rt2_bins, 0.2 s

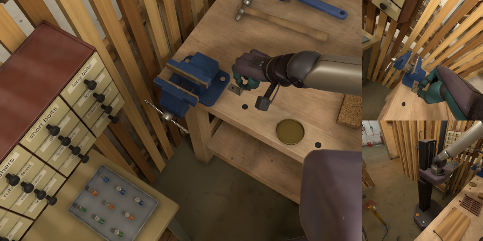R 302 503 197, 1 14 -99, 10 98 14, 0, tips 15 38 124, 17 52 125, 6 44 66, -10 42 59, -22 41 53. Camera -143 266 1098, 28 32 -91, 55 -82 -12

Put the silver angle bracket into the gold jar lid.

0 135 93 126 128 128 128 254 128 128 128 128 128 128 128 128 126 128 128 127 128 128 127
